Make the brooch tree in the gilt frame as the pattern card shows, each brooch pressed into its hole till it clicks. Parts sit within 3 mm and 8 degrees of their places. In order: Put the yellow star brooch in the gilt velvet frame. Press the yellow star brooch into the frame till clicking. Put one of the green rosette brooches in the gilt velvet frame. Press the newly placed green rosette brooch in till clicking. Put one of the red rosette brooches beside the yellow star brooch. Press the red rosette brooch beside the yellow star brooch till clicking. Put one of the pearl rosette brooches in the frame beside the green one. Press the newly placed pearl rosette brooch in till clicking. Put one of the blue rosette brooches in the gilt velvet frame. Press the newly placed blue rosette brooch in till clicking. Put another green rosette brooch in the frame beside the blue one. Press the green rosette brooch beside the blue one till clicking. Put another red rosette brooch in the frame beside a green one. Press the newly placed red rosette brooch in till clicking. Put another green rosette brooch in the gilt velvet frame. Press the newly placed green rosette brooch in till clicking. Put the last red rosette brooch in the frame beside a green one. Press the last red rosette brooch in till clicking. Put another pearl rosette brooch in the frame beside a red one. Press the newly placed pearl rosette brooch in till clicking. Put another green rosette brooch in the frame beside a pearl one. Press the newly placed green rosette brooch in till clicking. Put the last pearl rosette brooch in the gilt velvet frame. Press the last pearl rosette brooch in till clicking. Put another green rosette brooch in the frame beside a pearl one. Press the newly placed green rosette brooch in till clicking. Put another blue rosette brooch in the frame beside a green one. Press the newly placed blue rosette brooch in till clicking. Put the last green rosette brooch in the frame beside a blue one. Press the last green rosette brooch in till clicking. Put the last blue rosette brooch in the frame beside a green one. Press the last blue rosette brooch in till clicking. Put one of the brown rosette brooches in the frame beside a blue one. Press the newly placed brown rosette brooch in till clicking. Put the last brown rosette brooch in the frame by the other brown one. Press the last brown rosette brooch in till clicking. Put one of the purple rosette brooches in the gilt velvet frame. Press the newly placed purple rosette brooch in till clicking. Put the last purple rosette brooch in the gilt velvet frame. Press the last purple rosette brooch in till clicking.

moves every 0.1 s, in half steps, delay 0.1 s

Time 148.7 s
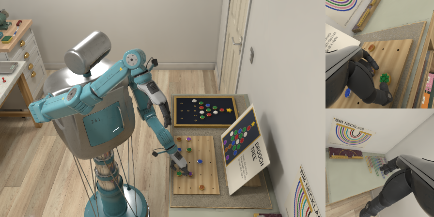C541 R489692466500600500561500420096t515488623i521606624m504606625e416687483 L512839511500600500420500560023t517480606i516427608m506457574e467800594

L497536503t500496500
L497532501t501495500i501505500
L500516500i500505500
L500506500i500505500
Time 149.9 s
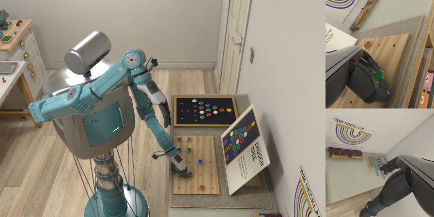C541 R489693466500600500561500420096t515488623i521606624m504606625e416687483 L512844512500600500420500560014t517474607i517434608m506457569e466800595

L500478500
L501470498i501507497m500500497
L500466500
L502468505
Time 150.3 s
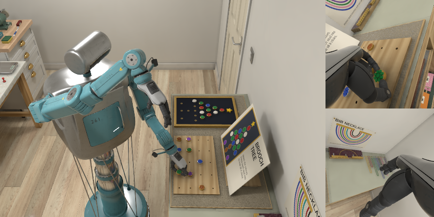C541 R489692466500600500561500420096t515488623i521606624m504606625e416687483 L512839511500600500420500560014t517474607i517434608m506457566e467800594

L508474529500496500500m500499498
L514482559500492500500
L518490584500490500500
L523496598500488500500
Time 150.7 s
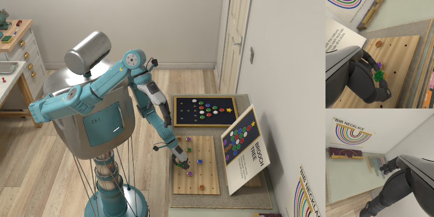C541 R489693466500600500561500420096t515488623i521606624m504606625e416687483 L514834520500600500418500557014t517474607i517434608m506456564e467800599

L525500605502486501500
L527500606502486501500
L525500605500486500500
L525500605500486500500e483460581
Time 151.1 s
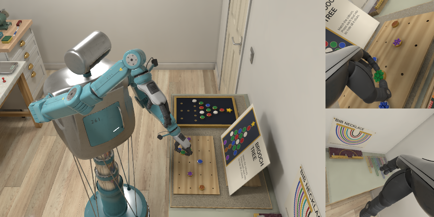C541 R489693466500600500561500420096t515488623i521606624m504606625e416687483 L519834543500600500413500549014t517474607i517434608m506456564e464795616

L524502607500486500500
L527502606501486498500
L527500606503486499500
L525500605502488501500
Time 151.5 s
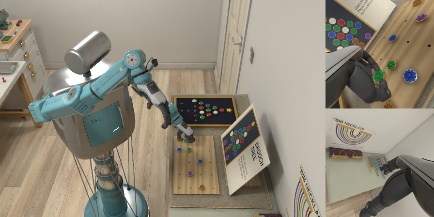C541 R489693466500600500561500420096t515488623i521606624m504606625e416687482 L525834566500600500408500540014t517474607i517434608m506456564e459786633

L525500605500488500500
L526500608500486500500
L524500607500486500500
L525502605502486501500
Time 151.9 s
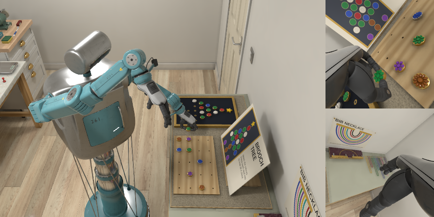C541 R489692466500600500561500420096t515488623i521606624m504606625e416687482 L530834589500600499405500531014t517474607i517434608m506456564e454776644

L525502605503486499500
L527500606501486498500e478476518
L527500606500486500500e472498500
L525500605500486500500e474512490
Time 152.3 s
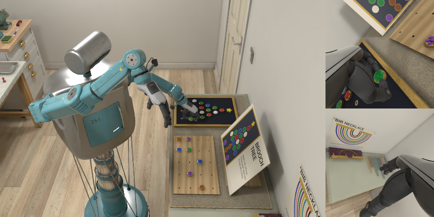C541 R489693466500600500561500420096t515488623i521606624m504606625e416687483 L535834612500600500402500521014t517474607i517434608m506456564e451767651

L525500605500486500500e483514489
L524502607502486501500e495512492
L525502605503488499500e506506496
L522502600501488498500e512506496
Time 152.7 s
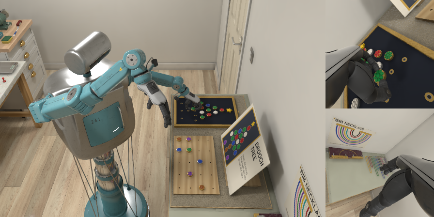C541 R489692466500600500561500420096t515488623i521606624m504606625e416687483 L541834635499600500401499511014t517474607i517434608m506456564e447769649

L519504582501490498500e514512492
L513506556502492501500
L507506528
L503502510
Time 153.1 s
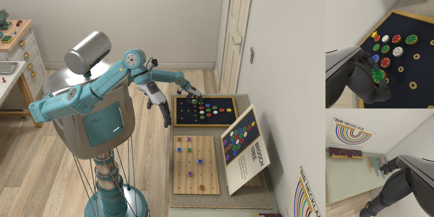C541 R489693466500600500561500420096t515488623i521606624m504606625e416687482 L544835650500600500400500504014t517474607i517434608m506456564e450771648

hold
hold
L501512498
L501524496
L501526498
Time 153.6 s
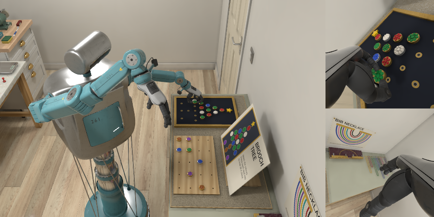C541 R489692466500600500561500420096t515488623i521606624m504606625e416687483 L544836651500600500400500504014t517474607i517434608m506456564e451771648

L500522500
L500518500
L501514498
hold
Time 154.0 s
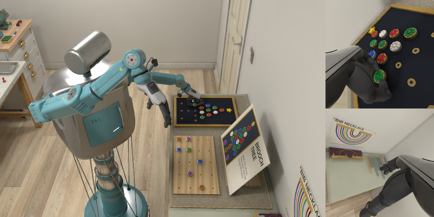C541 R489692466500600500561500420096t515488623i521606624m504606625e416687483 L544841651500600500400500504014t517474607i517434608m506456564e452773647

hold
hold
Lt499497499i501505498m500499499
Lt500499499i500502499m500500499
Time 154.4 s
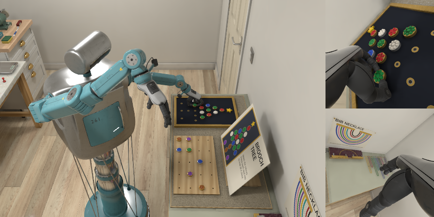C541 R489692466500600500561500420096t515488623i521606624m504606625e416687483 L544842651500600500400500504014t517474607i517434608m506456564e452773646

Lt500501500i500499500m500501500
Lt501502500i500499500m500501501
L500500500t500503500i500498500
Lt500503500i500498500
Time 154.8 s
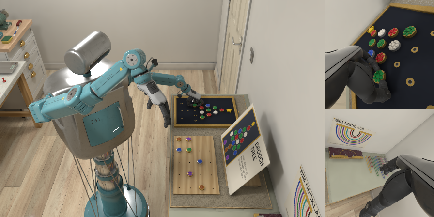C541 R489692466500600500561500420096t515488623i521606624m504606625e416687483 L544842650500600500400500504016t517475607i517433608m506456563e452773646

Lt499505500i499494500m500500502
Lt499503500m500500505
Lt500502500m500500506
Li500499499m500500506
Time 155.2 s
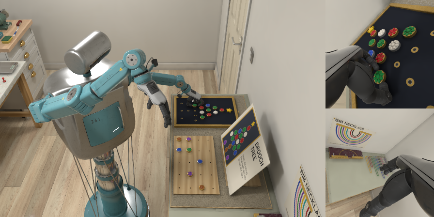C541 R489692466500600500561500420096t515488623i521606624m504606625e416687483 L544842650500600500400500504023t516480607i516428608m506456566e452773646

Lm500500505
L500492500m500500504
L497484501
L483480504
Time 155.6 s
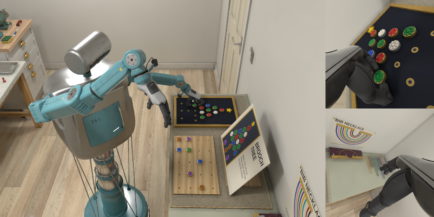C541 R489693466500600500561500420096t515488623i521606624m504606625e416687483 L544842650500600500400500504024t517480607i517427607m506456573e452773646

L470482506m500500501
L470490506
L482502504
L491516501
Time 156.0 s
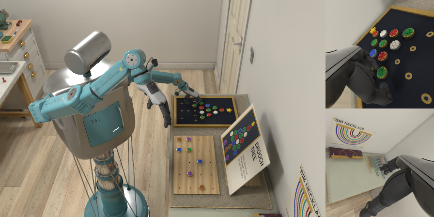C541 R489692466500600500561500420096t515488623i521606624m504606625e416687483 L539838652500600500400500504024t517480607i517427607m506456574e446771648

L498526499
L498524499t500499500
L496526500
L496524500499500502500i499498504
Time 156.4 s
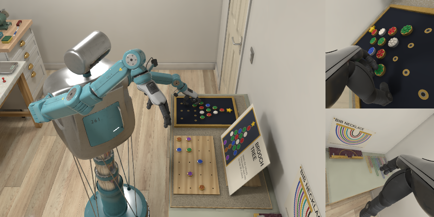C541 R489692465500600500561500420096t515488623i521606624m504606625e416687483 L539840652501600500400501504023t517480607i517429604m506456574e447772647

Li499497505
L494520500i499496506
Li499495507
L494518500i498495507
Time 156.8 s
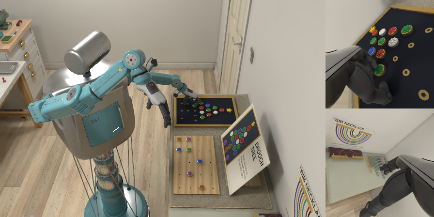C541 R489693465500600500561500420096t515488623i521606624m504606625e416687482 L539841652503600500400503504021t517479607i517429604m506456574e446772647

L494502500i498494507
L493484495i498494507
L491474478500504504500i499494505
L488470451501510503500i500498501
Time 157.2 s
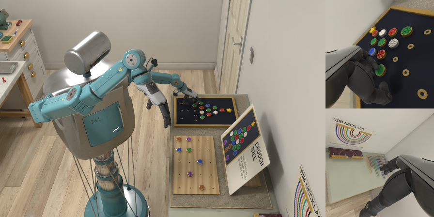C541 R489693466500600500561500420096t515488623i521606624m504606625e416687482 L538839651501600500400501504023t517479607i516425610m506456574e445771647

L481478425501514503500i501502497
L475488407499518502500i501504496
L474496398500518500500
L475498397500518500500
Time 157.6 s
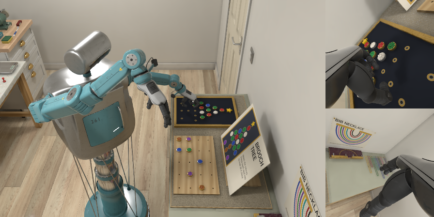C541 R489692466500600500561500420096t515488623i521606624m504606625e416687483 L535834637500600500401500514023t517479607i516425609m506456574e441771646

L475500397498518499500
L474500398497518501500
L474500398499518502500
L474500398500518500500e493530467
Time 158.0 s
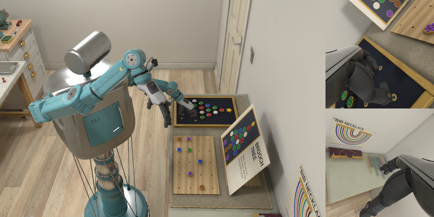C541 R489692466500600500561500420096t515488623i521606624m504606625e416687483 L529834614500600500404500527023t517479607i517427608m506456574e438776641

L474500398500518500500e502524477
L474500398500518500500e521506501
L474500398497518501500e530504505
L474500398497518501500e525520484
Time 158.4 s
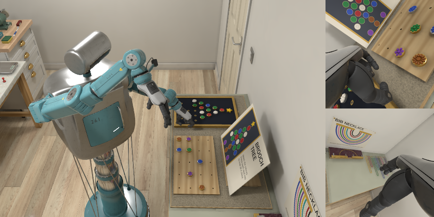C541 R489693465500600500561500420096t515488623i521606624m504606625e416687483 L524834592501600501408500539023t517479607i517427608m506456574e439781637

L472500398500518500500e522532470
L473500396500518500500e535526475
L476506399500518500500e538526472
L477514408499518502500
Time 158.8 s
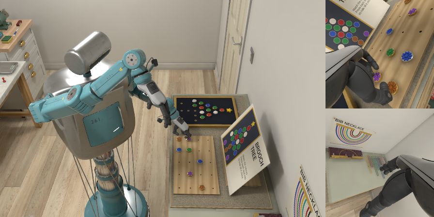C541 R489692466500600500561500420096t515488623i521606624m504606625e416687483 L518834570500600500414500551023t517479607i517427608m506456574e445786633

L481524431499514502500
L489526455498510499500
L495518479
L498506495
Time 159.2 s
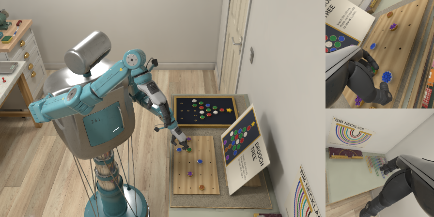C541 R489693465500600500561500420096t515488623i521606624m504606625e416687482 L514838554500600500420500560023t517479607i517427608m506456574e449791625

hold
hold
L499518502i500503500
L501534503t500497500i500505500
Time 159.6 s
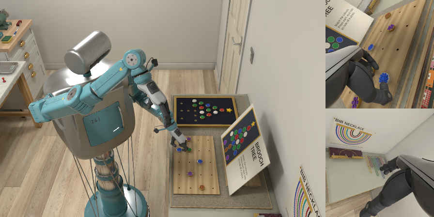C541 R489692466500600500561500420096t515488623i521606624m504606625e416687482 L514839554501600500420500560023t517479607i517427608m506456574e449791625

L499530502i500505500
L500514500t501496500i501505500
L500506500t501497500i501505500
L500506500501502503500i501505500
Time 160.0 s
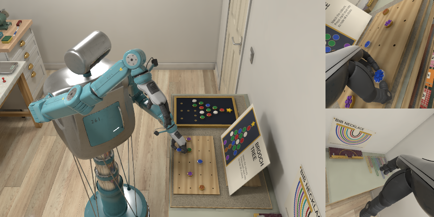C541 R489692466500600500561500420096t515488623i521606624m504606625e416687482 L514844554501600500420501560018t517477607i517431608m506456574e448791624

Lt500497500i500503500
Lt500500499i500501499
Lt500497499i500503499m500500497
L497504501t500495498i501505498
Lm500500497
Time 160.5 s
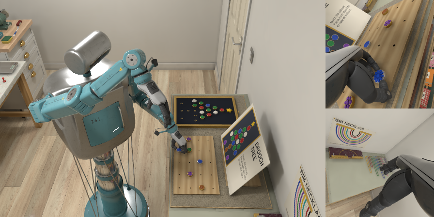C541 R489693466500600500561500420096t515488623i521606624m504606625e416687482 L514844554500600500421500561016t517476606i517434607m506456574e449791625

L497496501t500495498i501506498m500500497
L499488502m500500497
L500476500i501507498m500500497
L500470500
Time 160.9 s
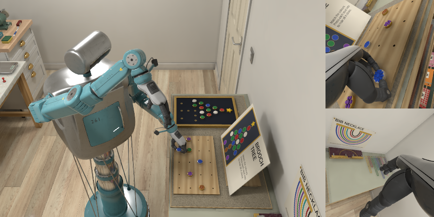C541 R489693466500600500561500420096t515488623i521606624m504606625e416687482 L514843554500600500421500561014t517474606i517434607m506456570e449791625

L500466500m500500497
L502468505500498500500
L509476527500494500500
L519482552500488500500m500500497
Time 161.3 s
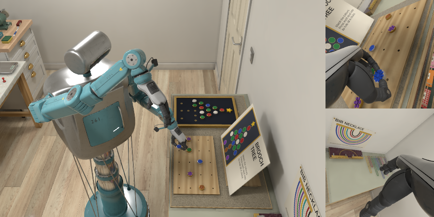C541 R489692466500600500561500420096t515488623i521606624m504606625e416687482 L514837554500600500420500560014t517474606i517434608m507456566e450791626

L528490574500484500500
L533496589500482500500
L536500597500480500500m500499499
L536500599500480500500
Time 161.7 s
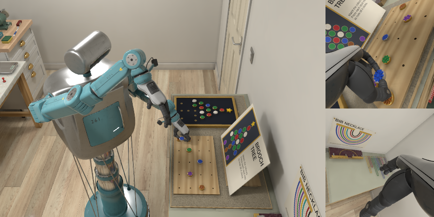C541 R489692466500600500561500420096t515488623i521606624m504606625e416687482 L519834569500600500414500551014t517473606i517434608m507456564e448785634

L536500599501480498500
L534500598501480498500
L534500598502480501500
L536500597502480501500
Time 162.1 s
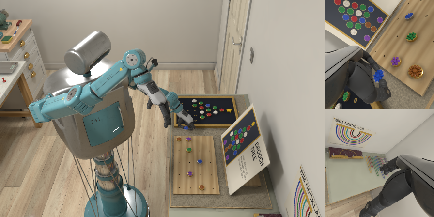C541 R489692466500600500561500420096t515488623i521606624m504606625e416687482 L527834590500600499408500538014t517473606i517434608m507455563e445778641

L536500597500480500500
L534500596501480498500
L534500598501480498500
L534502598500480500500
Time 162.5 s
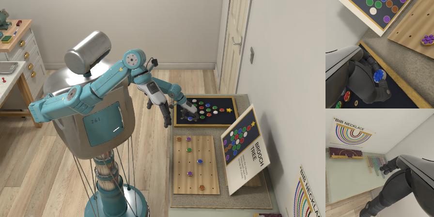C541 R489692466500600500561500420096t515488623i521606624m504606625e416687482 L534834612500600500403500524014t517473606i517434608m507455563e446772646

L534502596502480501500
L534502592503480499500e512508496
L527504572501484498500e508516490
L516508549500488500500e508508495
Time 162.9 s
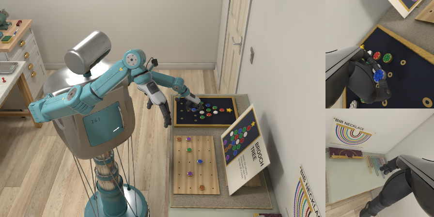C541 R489692466500600500561500420096t515488623i521606624m504606625e416687482 L542834632500600500400500509014t517473606i517434608m507455563e449770649

L510504525e507502498
hold
hold
L498500499
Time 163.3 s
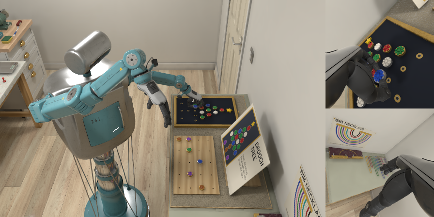C541 R489693466500600500561500420096t515488623i521606624m504606625e416687482 L544835639500600500400500504014t517474606i517434608m507455563e450771648

hold
hold
L500514500
L498528499
L498528499
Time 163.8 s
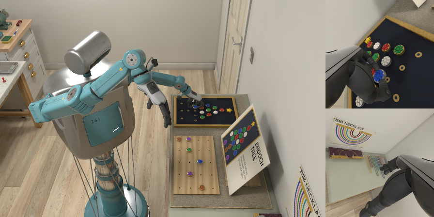C541 R489692466500600500561500420096t515488623i521606624m504606625e416687482 L544837639500600500400500504014t517474606i517434608m507455563e450771648

L498524499
L500518500
L499512502
L500508500
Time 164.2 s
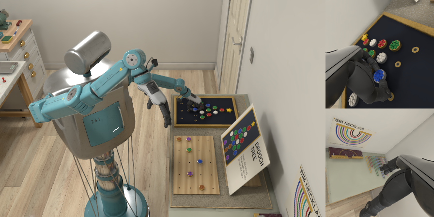C541 R489692466500600500561500420096t515488623i521606624m504606625e416687482 L544842639500600500400500504014t517474606i517433608m507455563e451773646

hold
hold
hold
Lt500498499i501504498
Lt500501500i500501500
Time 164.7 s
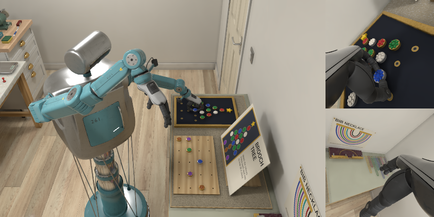C541 R489692466500600500561500420096t515488623i521606624m504606625e416687482 L544843639500600500400500504014t517473606i517433608m507455563e451773646

Li500499500
Lt500502500i500498500
Lt500503500i500498500
Lt500503500i500497500
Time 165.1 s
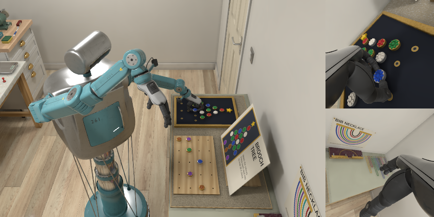C541 R489693466500600500561500420096t515488623i521606624m504606625e416687482 L544843639500600500400500504016t517475607i517432608m507455563e451773646

Lt499504500i499494500m500501504
Li499496500m500501507
Li499498499m500502508
Lm500500506
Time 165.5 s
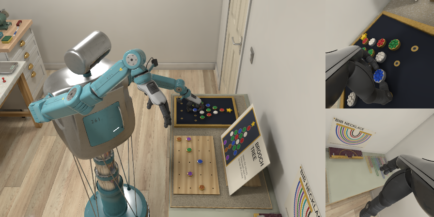C541 R489692466500600500561500420096t515488623i521606624m504606625e416687482 L544843639500600500400500504022t516479607i517427608m507456566e451773646

L500494500m500500504
L500486500m500499503
L490480503
L477480504
